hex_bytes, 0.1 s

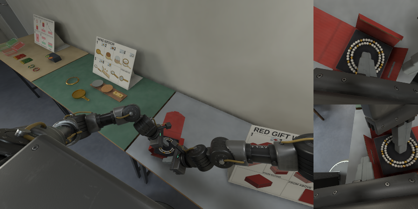R 43 679 243, -61 77 22, 34 0 94, 0. L 52 697 337, 52 86 -3, -7 1 -100, 0. Base. Camera 726, 0 74 67, 100 0 0

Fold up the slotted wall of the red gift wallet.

7FD83F807800800800FFF800800800800800800FFF800800800
